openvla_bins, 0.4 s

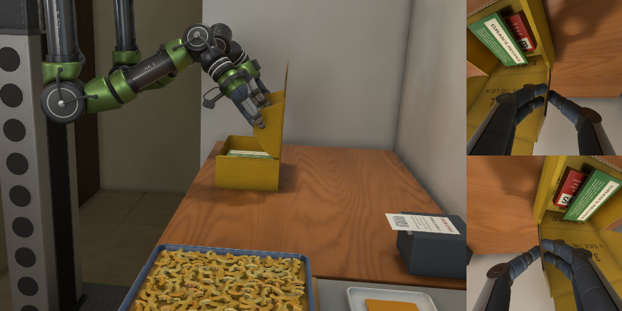R 63 -82 1205, 55 71 44, -26 -36 90, 0, tips 0 -11 144, 12 3 145, -12 5 146. L 97 -151 1462, 46 87 -15, 49 -11 86, 0, tips 0 11 144, 12 -3 144, -12 -5 145. Base. Camera 419, 3 -96 -26

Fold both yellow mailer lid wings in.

124 126 145 139 188 120 0 128 128 128 128 128 128 128 128 129 120 134 113 112 80 94 0 128 128 128 128 128 128 128 128 128 128 128 128
